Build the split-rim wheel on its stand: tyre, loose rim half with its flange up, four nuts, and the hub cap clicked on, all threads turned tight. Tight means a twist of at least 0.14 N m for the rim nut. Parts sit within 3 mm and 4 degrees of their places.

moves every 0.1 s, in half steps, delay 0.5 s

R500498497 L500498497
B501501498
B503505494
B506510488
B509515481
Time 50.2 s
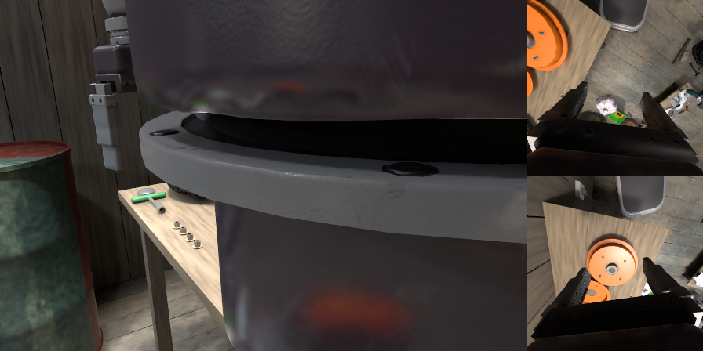C515 R535530404500600500438500422094e553412376 L466527372500600500438500421094e488423326

B512520474
B515525468
B518530462
B520533457
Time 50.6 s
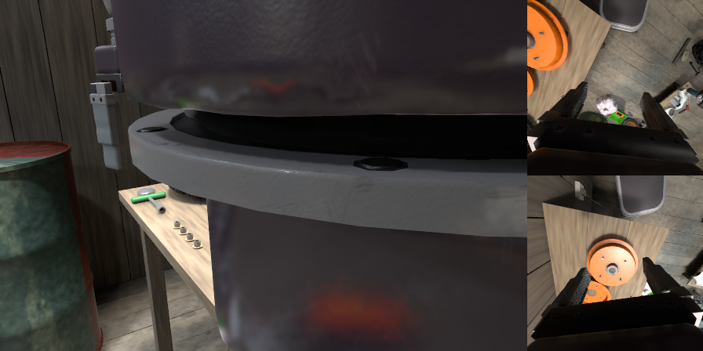C515 R535530404499600500436499423094e552412375 L465527373500600499437499422094e486423326

B523537451
B526541446
B529546441
B531549437
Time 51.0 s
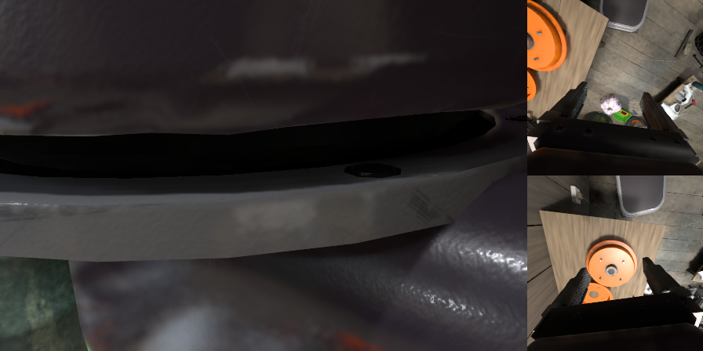C515 R533529400499600500430500429094e547412370 L460527376500600500430500428094e477423328

B533551433
B535554429
B537557426
B538558424
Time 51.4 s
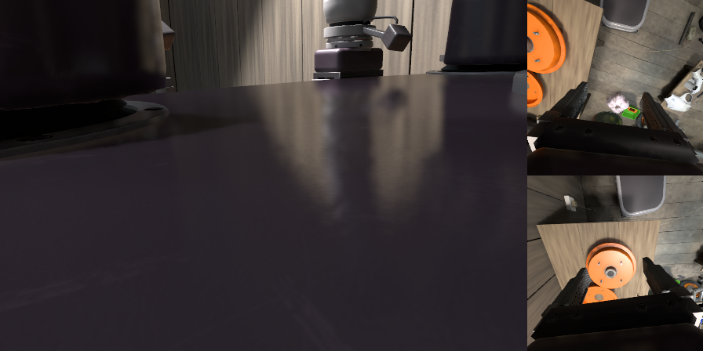C515 R530529396499600500421499439094e542412366 L455527382500600500421500438094e467423332

B540559421
B541560419
B542562418
B542563418
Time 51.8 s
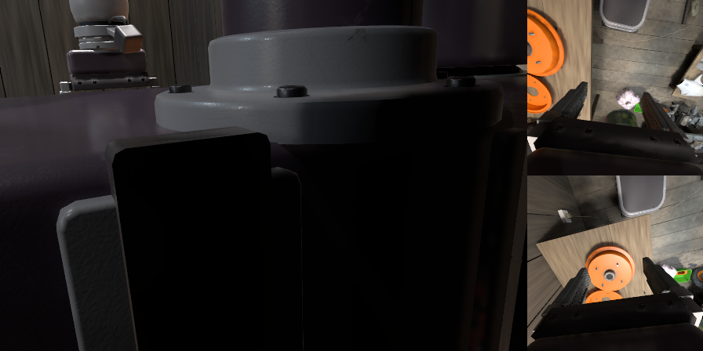C515 R524529391499600500410500456094e529412359 L447527393500600500410500456094e449423340

B542563417
B541562417
B541562418
B541561419
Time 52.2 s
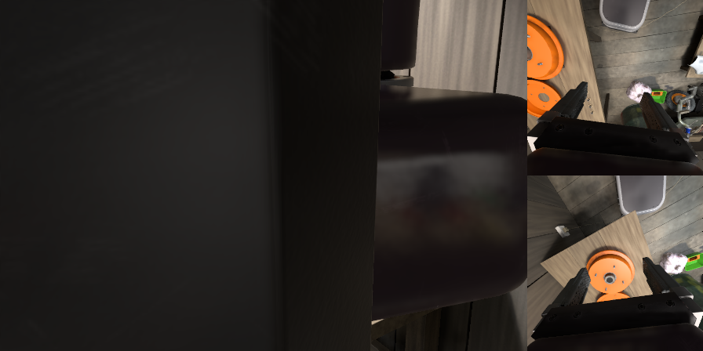C515 R515529387500600500402500482094e510412354 L441527408500600500402500481094e427423360

B539559422
B538557425
B536555427
B535553430
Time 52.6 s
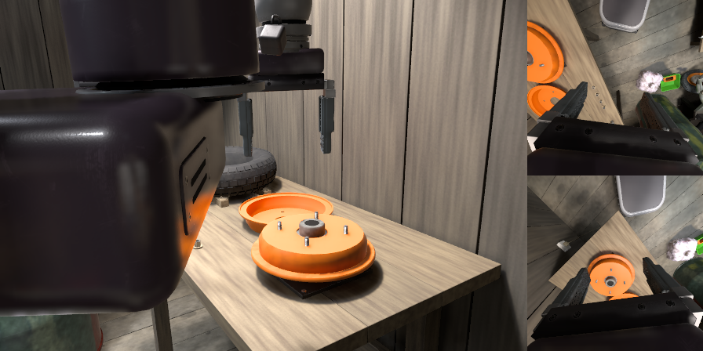C515 R505529385500600500400500507094e492412354 L439527424500600500400500506094e414423380

B533551433
B531547438
B528544442
B525540447
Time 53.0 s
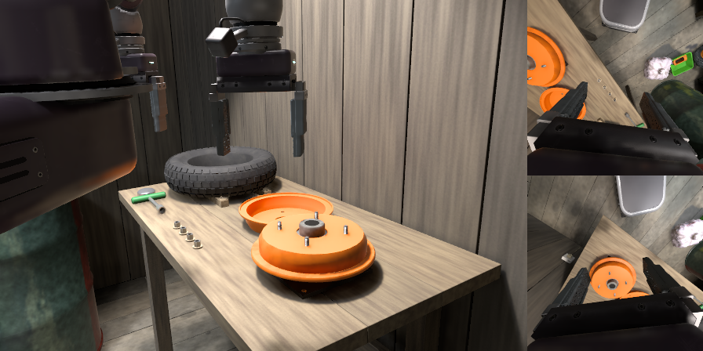C515 R496529386500600500404500529094e477412359 L441527439500600500404500528094e407423401

B523537452
B521533457
B518529463
B514525469
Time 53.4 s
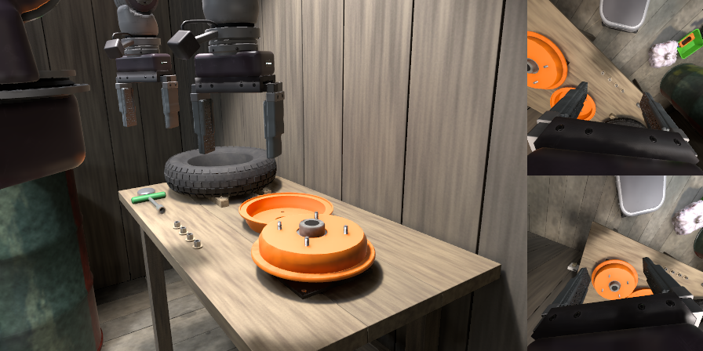C515 R489529388500600500412500547094e466412364 L445528450500600500411500546094e404423420

B511519476
B508514482
B506509488
B503504494
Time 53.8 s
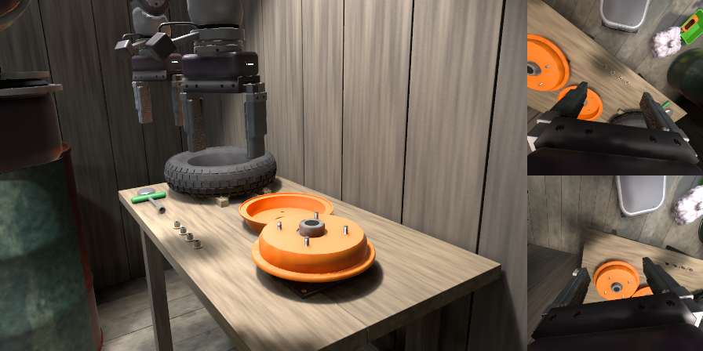C515 R485529389500600500418500558094e458412370 L449527457500600500418500557094e405423432

hold
hold
hold
hold
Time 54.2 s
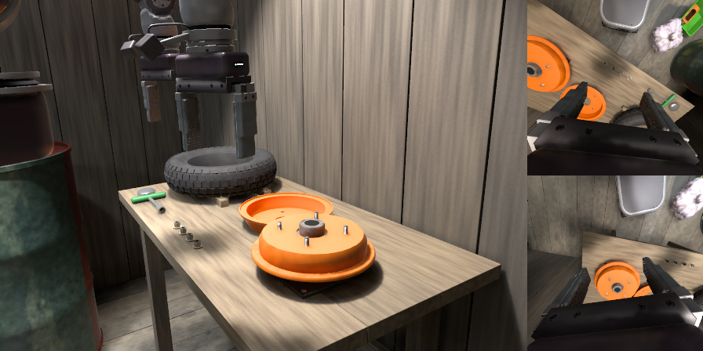C515 R483529390500600500422500562094e455412372 L451527460500600500421500562094e405423438

hold
B502501499
B509504496
B520508491
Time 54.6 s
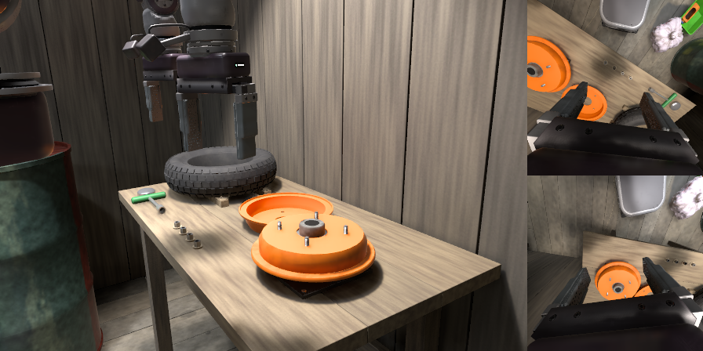C515 R483530390500600500422500563094e455412372 L452527460500600500422500562094e406423438

B532512486
B543516481
B552519477
B558521475
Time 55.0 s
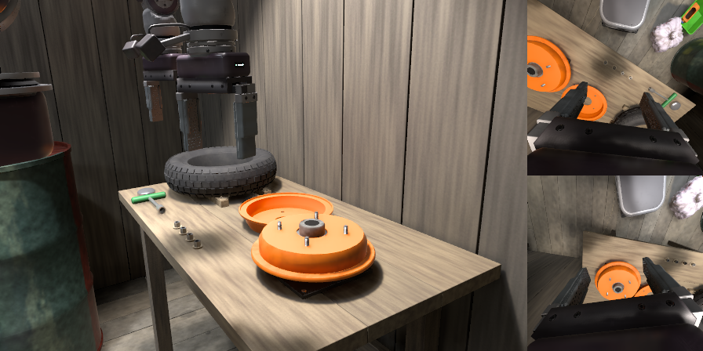C515 R484529391500600501422500563094e456412374 L452527461500600500422500563094e406423440

B561523473
B560523473
B557521474
B553519477
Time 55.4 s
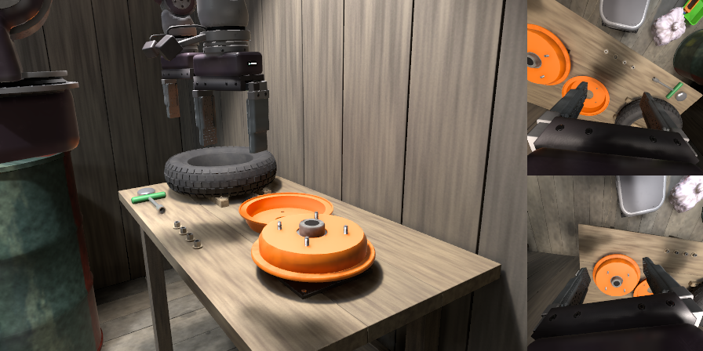C515 R489529401500600501425500566094e459412383 L461527472500600500425500566094e412423450

B546517480
B536514484
B525510488
B513505494
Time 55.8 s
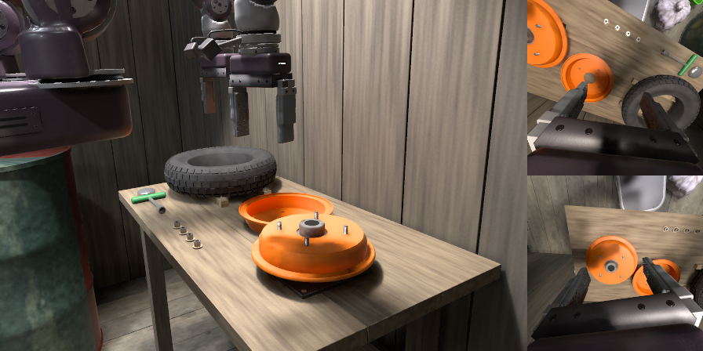C515 R500530419500600500431500572094e468412402 L478528492500600500430500572094e427423473

hold
hold
hold
hold
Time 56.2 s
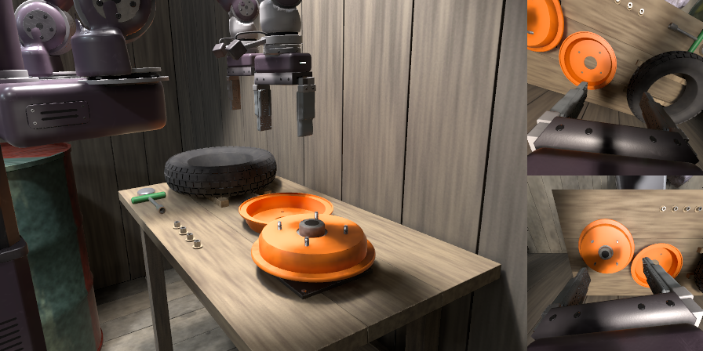C515 R509530431500600500435500576094e477412418 L491528506500600500435500576094e441423492

hold
hold
hold
hold
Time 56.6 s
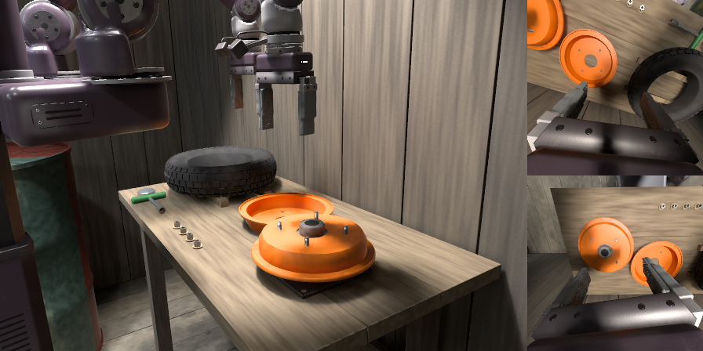C515 R509529430500600501435500576094e478412419 L491527505500600500435500576094e442423493

hold
R497500503500500500483 L497500503
R499508514500504500500 L489504518
R498518531500506500482 L480510537500502500500
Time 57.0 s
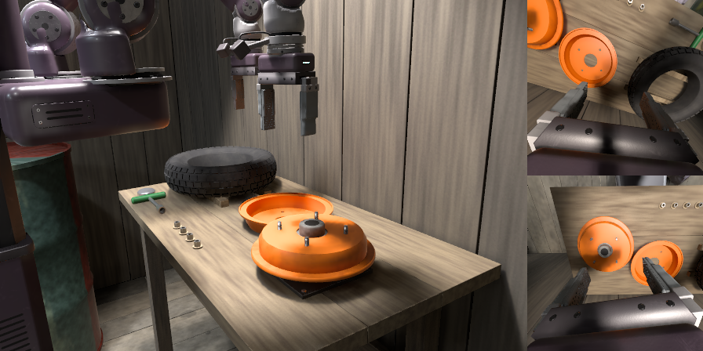C515 R510530432500600500435500576094e478412419 L492528506500600500435500576094e442423493

R497536554500512500500 L467518565500506500500
R498550575500518500483 L453526591500506500500
R500558589501520499500 L445530606500506500500
R500562595501520499482 L441532613501508499500
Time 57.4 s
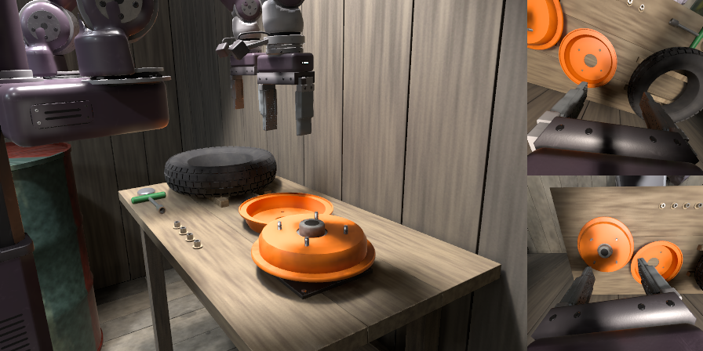C515 R509530432500600500436500577077e478412419 L491528506500600500435500576094e442423493

R500562595501522499500 L439532615501508499500
R498564596501522499484 L438532616501508501500
R500564595501522499500 L439534617501508501500
R501564594504522499493 L441534616503508500500
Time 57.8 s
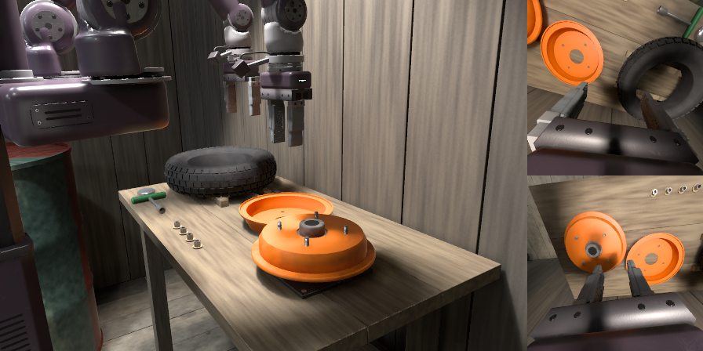C515 R510540447500600500446500584042e486420432 L482533525499600499438500579094e440425505

R501566591504522499500 L441534616503508500500
R499570582501518499500 L441534616503508500500
R498576564501514499500 L441534616503508500500
R498582545503510500500 L441534613503508500500
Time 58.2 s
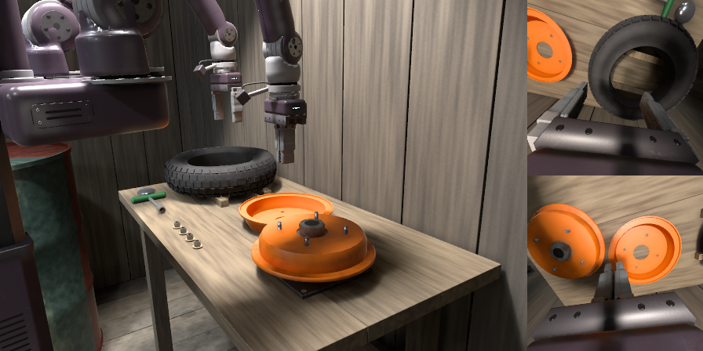C515 R510554467500600499460501591007e490434448 L470541549500600499443501582094e435431520

R497586527 L447534602503508500500
R496586517 L456536586503506500500
R493574525 L470542557504504502500
R490554539 L483544529
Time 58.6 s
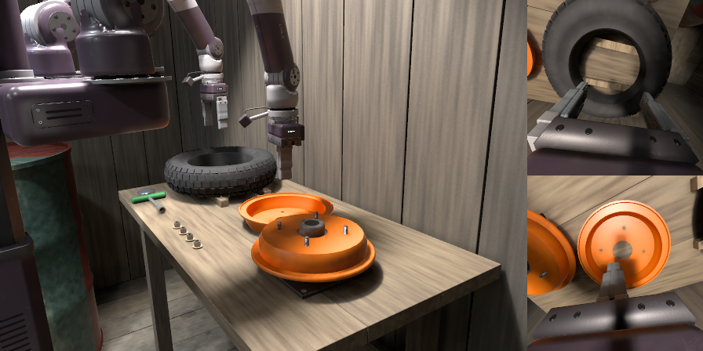C515 R510570485500600499472501596000e491450461 L457548574500600499448501585094e428441535

R486530556 L494538511
R483512567501500499500 L499530501
R483502567 L500518497
R484498560 L500506497
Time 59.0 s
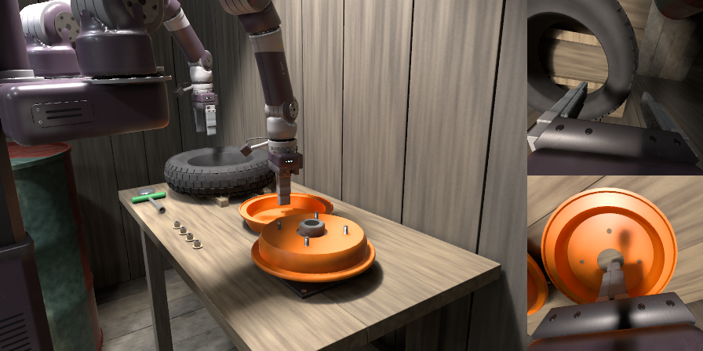C515 R509588491499600499474500597000e492468467 L447557592500600499452501588094e423454546

R486498556
R489498553
R500500497500500500510
R500498500500500500505
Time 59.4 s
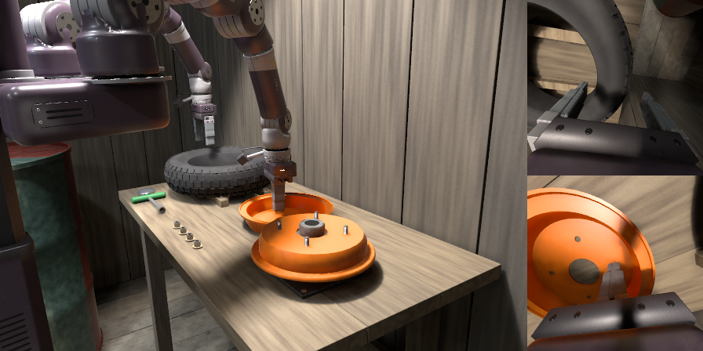C515 R505592504500600499474501597000e487476473 L446564594499600500452500588094e423460548

hold
hold
hold
R500494494
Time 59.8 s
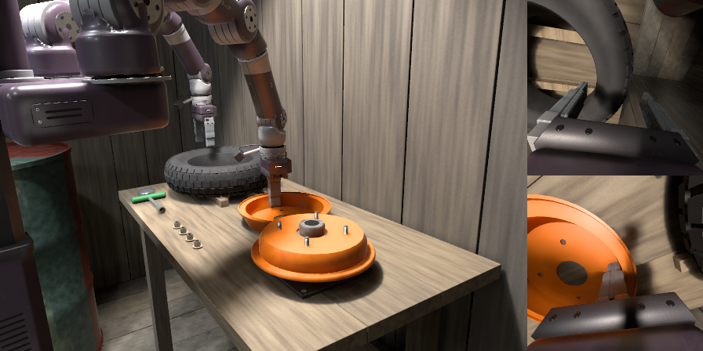C515 R504592509500600499474501597001e485478475 L446564594499600500452499588094e423460548

R500490494
R499488501
R497490508
R496494517
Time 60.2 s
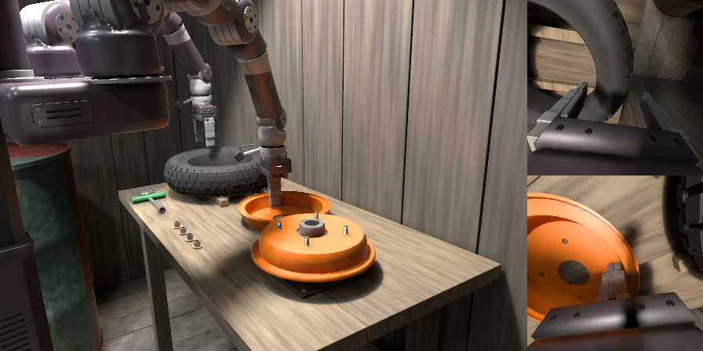C515 R504592510500600499474501597000e485478475 L446564594500600500452499588094e423460548

R495496524
R494496529
R494498529
R496498528
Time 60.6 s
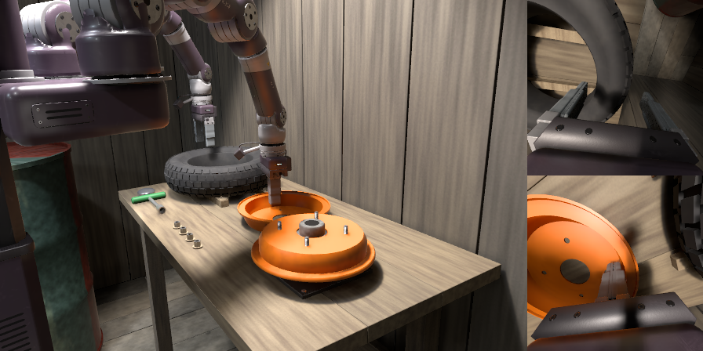C515 R504590510500600499474501597000e485477475 L446564594499600500452499588094e423460548

R493498525
R496496520
R498496513
R498498504
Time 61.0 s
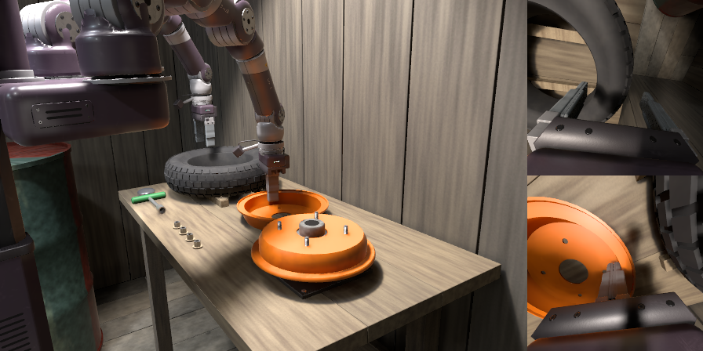C515 R503590515500600499475501597000e484479476 L446564594499600500452499588094e423460548

hold
hold
R500488494
R500474492
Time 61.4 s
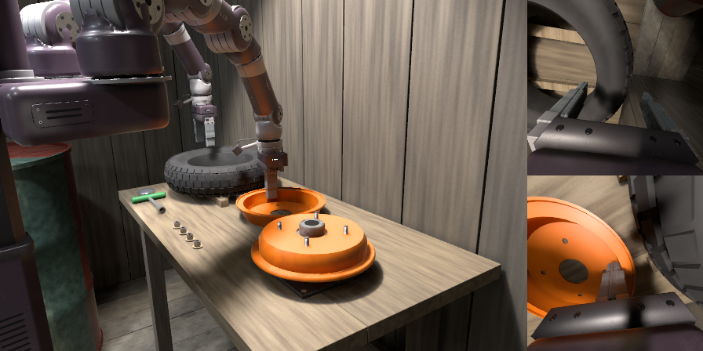C515 R502590521500600499474501597000e482482478 L446564594500600500452499588094e423460548

R502454487
R502436487500500500509
R501418489
R496410496500498500530
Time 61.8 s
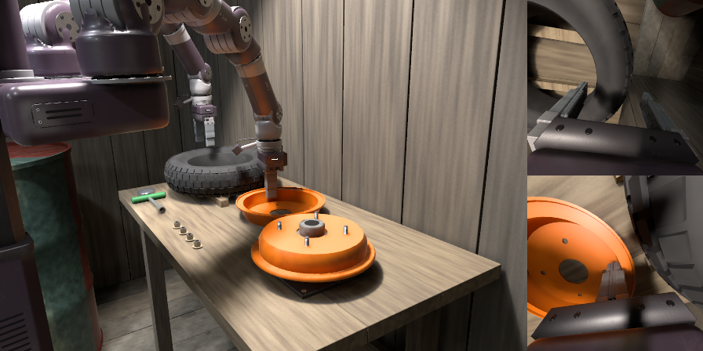C515 R502589521500600499474501597000e482481478 L446564594499600500452499588094e423460548

R486420505499496501500
R472438514499492501530
R456464526499486501500
R443482533500482500527
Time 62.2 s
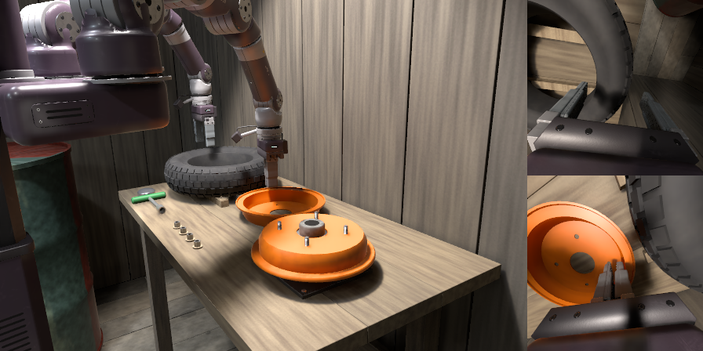C515 R502576519500600500474500597008e482468477 L446564594499600500452500588094e423460548

R437494535500482500500
R437496535500482500500
R446500530500484500500
R458504525500486500500
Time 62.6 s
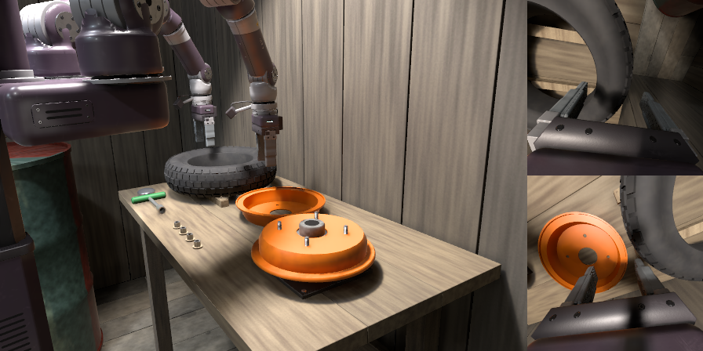C515 R496563522500600500468500595067e478458476 L446564594499600500452499588094e423460548

R474506513
R488504505501496501500
R497502500
R499500499
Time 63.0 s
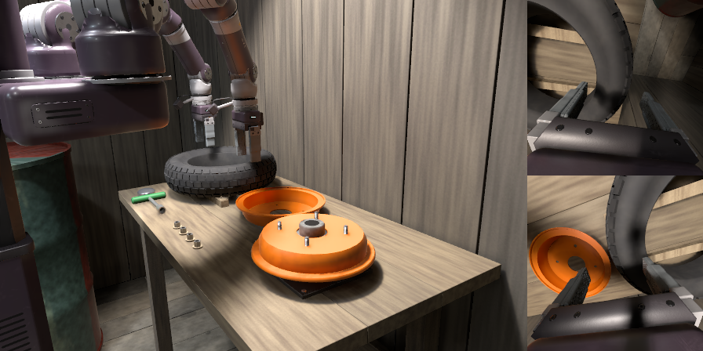C515 R483563530501600499456501590094e470460480 L446564594500600500452499588094e423460548

hold
hold
hold
hold
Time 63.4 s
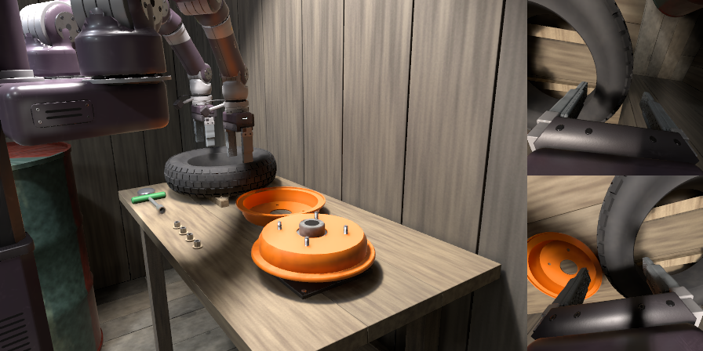C515 R480564532500600499452501588094e467461481 L446564594500600500452499588094e423460548

hold
R500496494
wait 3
R497504497 L499506496
R497512497 L497518494
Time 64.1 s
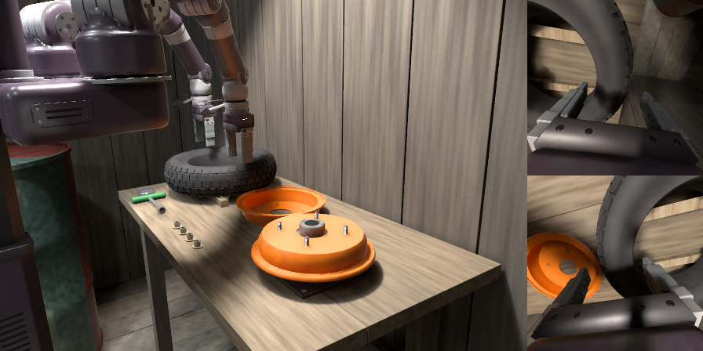C515 R480564532500600499453500588094e468461481 L446564594499600500452499588094e423460548

R497524497 L499530493
R497534497 L499538493
R497540497 L499542496
R499540496 L500540497
R499532496 L500530497
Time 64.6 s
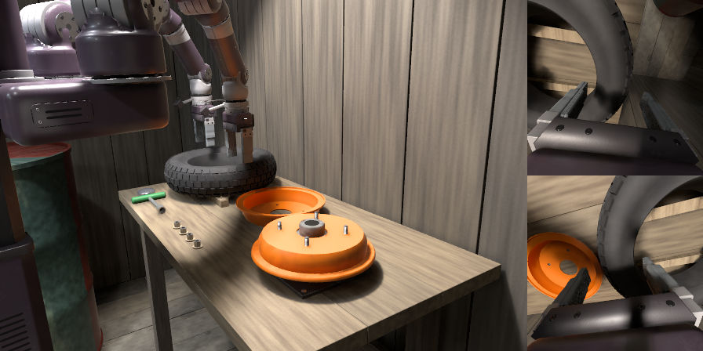C515 R480565532500600499453501588094e467462482 L446566593499600500452499588094e423461548

R499522496 L499520496
L499508496
R500502497
hold
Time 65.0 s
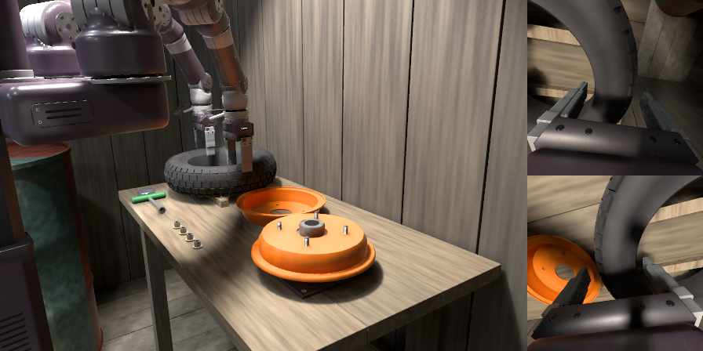C515 R479573532500600499453501588094e467469483 L446574593499600500452500588094e424469549

R500498497500500500460 L499498499500500500460
R500496497500500500460 L499498499500500500460
R499498496500500500460 L500498497500500500460
R499498496500500500490 L500498497500500500490
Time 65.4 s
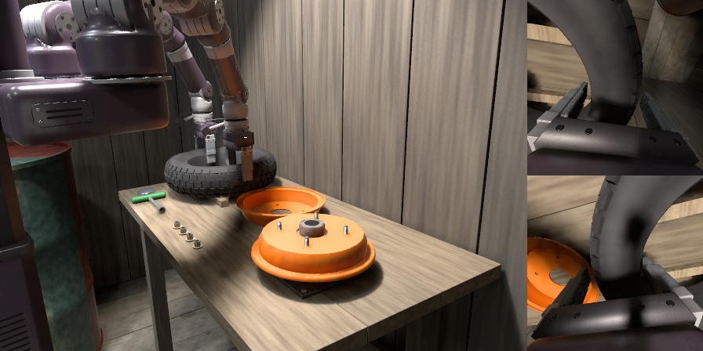C515 R479577532500600500453500588094e468472483 L446578593499600500452499588094e424471549

R499498496500500500490 L500498497500500500490
R499498496500500500490 L500498497500500500490
hold
hold
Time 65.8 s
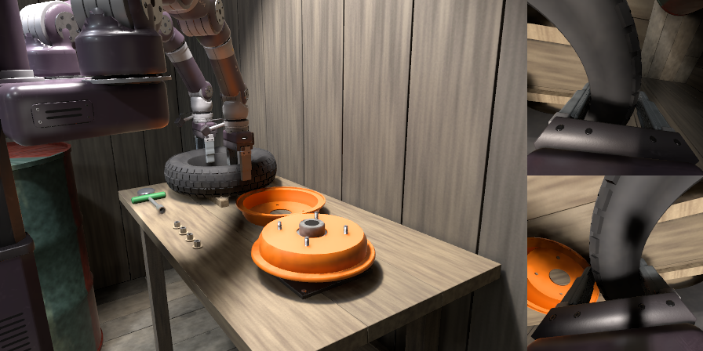C515 R479577532500600499453501588076e468472483 L446578593499600500453499588077e424471549

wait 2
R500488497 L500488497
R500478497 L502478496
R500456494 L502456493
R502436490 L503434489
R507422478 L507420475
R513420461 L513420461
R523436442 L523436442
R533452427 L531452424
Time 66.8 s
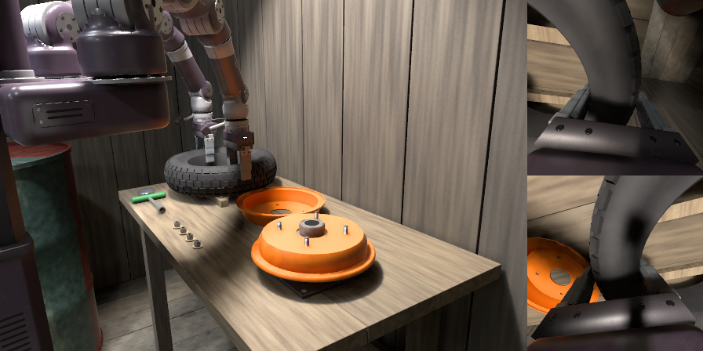C515 R479576532500600499453501588076e468471483 L446578593499600500453500588077e424470549

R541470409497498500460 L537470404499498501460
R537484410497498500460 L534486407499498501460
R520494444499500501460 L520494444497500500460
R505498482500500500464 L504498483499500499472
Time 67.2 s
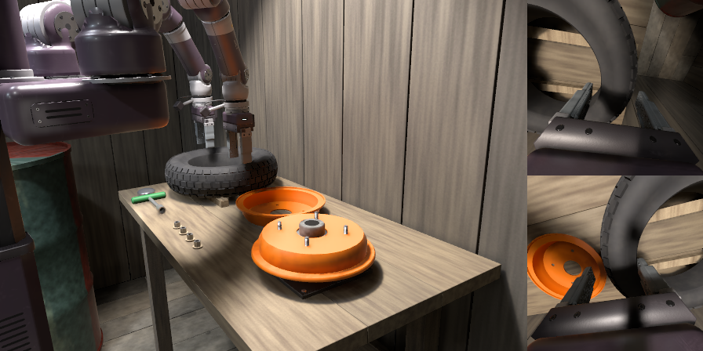C515 R481560526500600500453500588076e469452477 L448562587500600501452499588077e426452543

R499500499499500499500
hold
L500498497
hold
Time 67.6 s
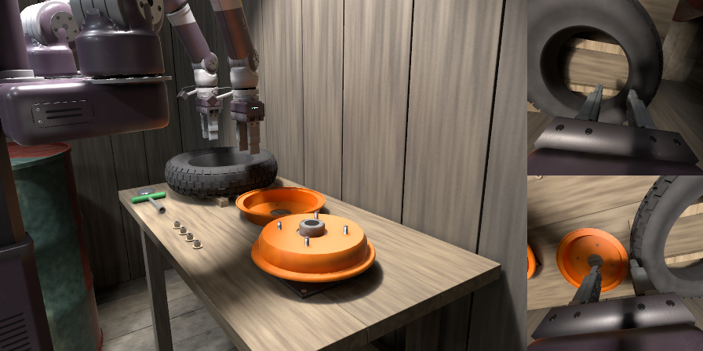C515 R489555509500600500452500588026e474443470 L456556570499600501452499587019e430444535

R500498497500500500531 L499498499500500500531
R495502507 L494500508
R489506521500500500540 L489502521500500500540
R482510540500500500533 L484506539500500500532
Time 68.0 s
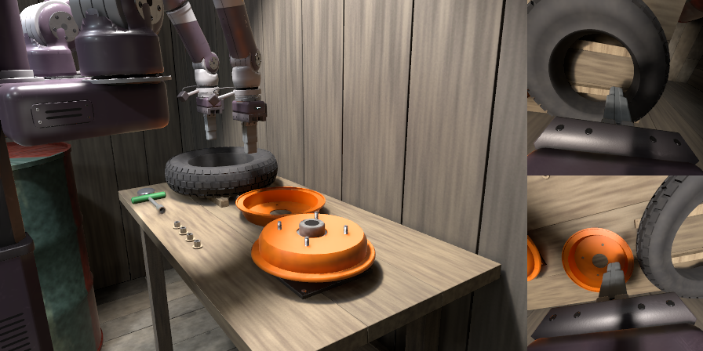C515 R489555509500600500452501588000e474443470 L456557570500600500451500587000e430444535

R476514554500500500540 L477510556500500500540
R473518562501500499531 L474512564500502500531
R471520564 L474514564
R475522555 L477516556
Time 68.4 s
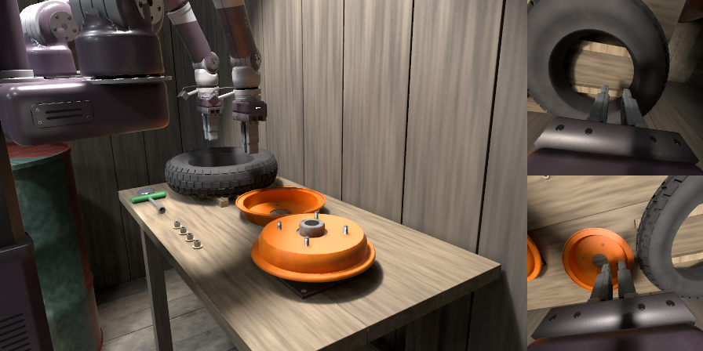C515 R489555510500600499452501588040e473444471 L455557571500600500451500587045e429445536

R480522543 L481518542503500500500
R489518524 L487514525
R497512508 L495510510
R499506501501502501500 L500504500
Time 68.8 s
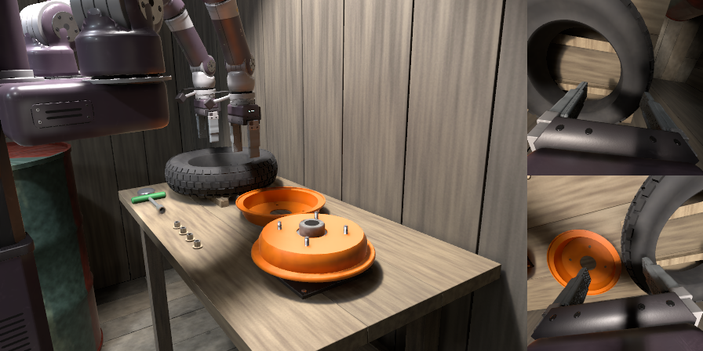C515 R484559522501600499452501588094e469453478 L450559583500600499452500588094e425452543

R499502499 L500502497
R500500497
hold
hold
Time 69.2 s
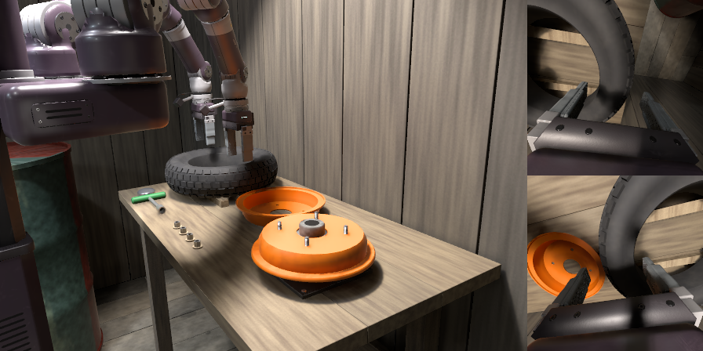C515 R480563530501600499452501588094e467460481 L447563591500600500452500588094e424457546

hold
hold
hold
L499494496
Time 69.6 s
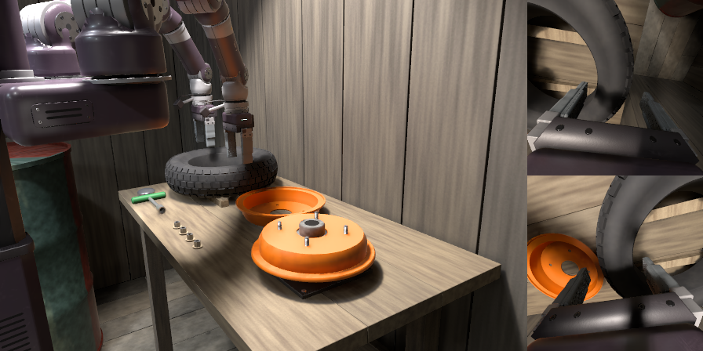C515 R480564531500600499453501588094e468461481 L447564592500600500452500588094e424459547

L499494493
hold
L500498497
hold
R500500497
R500506497 L499508496
R500512497 L499518496
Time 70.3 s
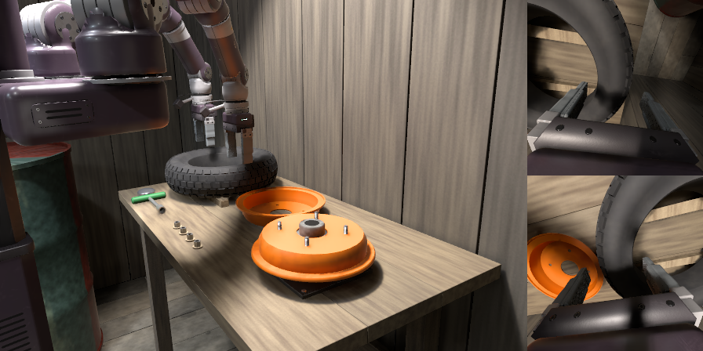C515 R480564531500600499453501588094e468461481 L447564592500600500452499588094e424458547

R500524497 L499532496
R500536497 L500542497
R499546496 L500548497
R499546496 L500546497
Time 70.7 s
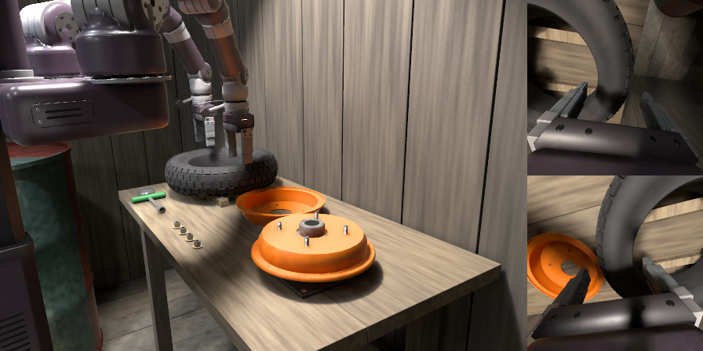C515 R480564531500600499453501588094e468461481 L447564592500600500452499588094e424458547

R500536497 L500536497
R500524497 L500524497
R500512497 L500510497
L499502496
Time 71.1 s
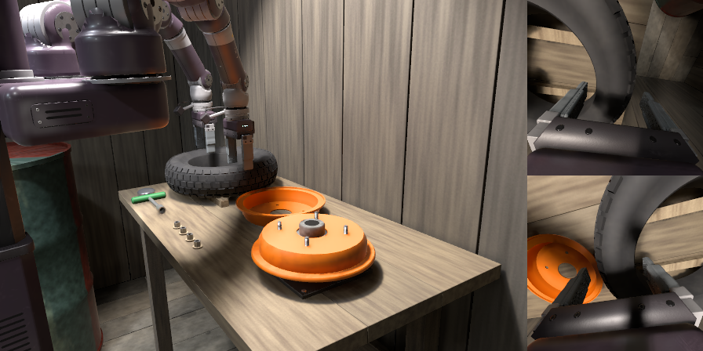C515 R480570531500600499453501588094e468466482 L447571591500600500452500588094e424464548

hold
R499496499501500499460 L500498497500500500460
R499498499501500499460 L500496497500500500460
R500498497500500500460 L500496497500500500460
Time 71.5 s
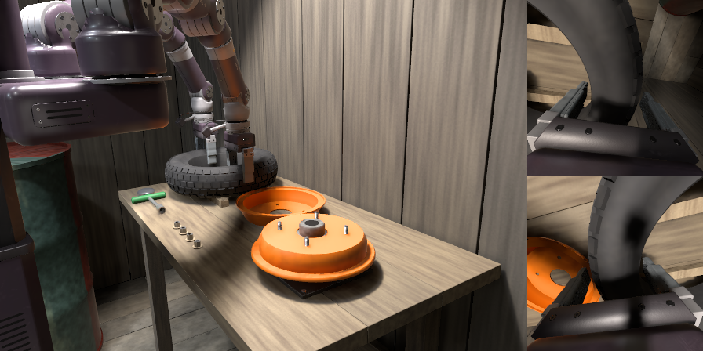C515 R480578531500600499453501588094e468473483 L447579591500600500452500588094e425471548

R500498497500500500490 L500496494500500500490
R500498497500500500490 L500496494500500500490
R499498499500500500490 L500496494500500500490
hold
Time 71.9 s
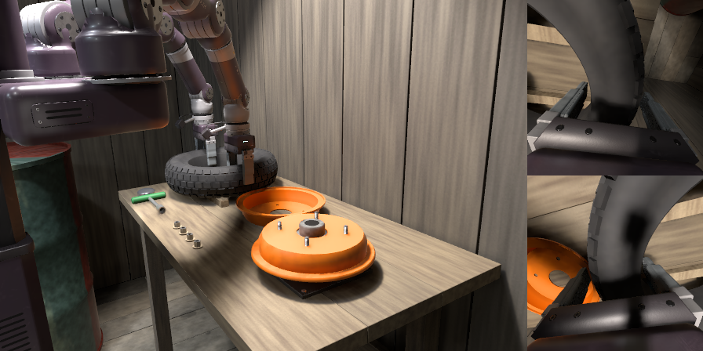C515 R480579531501600500453501588079e468473483 L447580592500600501452499588077e425472549

hold
hold
hold
R499494499 L502494496
R499490499 L502490496
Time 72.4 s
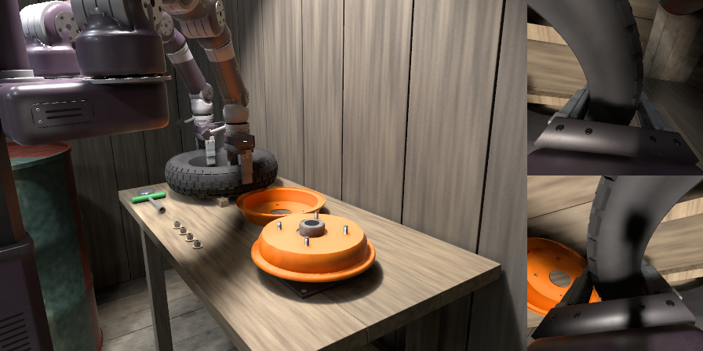C515 R480579531501600499453501588078e468473483 L447580592500600501452499588078e425472548

R499482499 L502480496
R499470499504498502500 L502468496
R499456499 L502454493
R500446494 L502446490
